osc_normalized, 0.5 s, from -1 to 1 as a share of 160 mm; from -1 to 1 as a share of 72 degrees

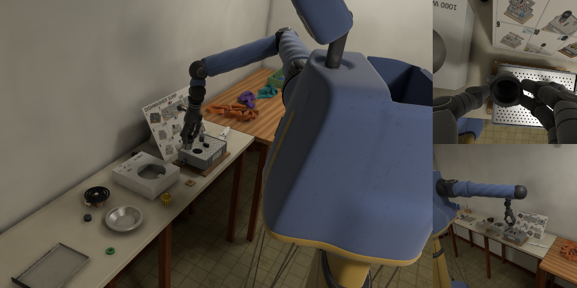R 516 -656 172, 13 -10 -99, -33 -94 6, 49, tips 0 -36 176, 15 36 178, -15 36 178. Base. Camera 266 954 1108, 6 -86 -51, -99 -11 8

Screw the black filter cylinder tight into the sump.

[-0.248, -0.106, -0.052, 0.058, 0.069, 0.073, 0.55, 0.000, 0.000, 0.000, 0.000, 0.000, 0.000, 0.000, 0.000, 0.000, 0.000, 0.000, 0.000]
